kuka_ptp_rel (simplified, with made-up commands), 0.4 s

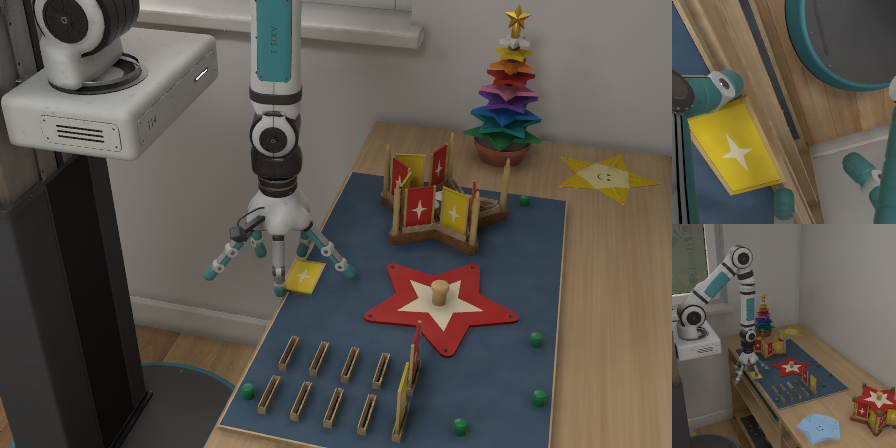R joints 0 39 143 -13 -2 -94, 335 3 782, -1 1 -100, -28 96 1, 99, tips 0 -58 146, 112 -36 130, 33 46 147, -33 46 147, -112 -36 130. Torso joints 725. Base. Camera 691 -1012 1561, -21 81 -54, 97 25 0

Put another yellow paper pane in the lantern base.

PTP_REL {A1 -0.09, A2 0.71, A3 -0.30, A4 3.12, A5 -0.42, A6 -3.03}
GRIP(99.1)
